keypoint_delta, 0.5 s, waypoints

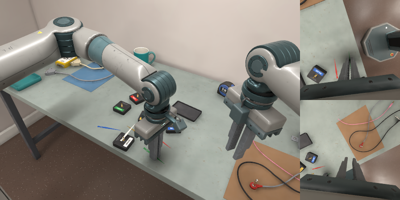R 229 441 348, 0 100 0, 35 0 -94, 20. L 24 551 417, 0 100 0, -68 0 -74, 6. Camera 563, 1 62 78, 100 -1 0

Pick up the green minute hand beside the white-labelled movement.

R500500500 L491502509513500491487499513
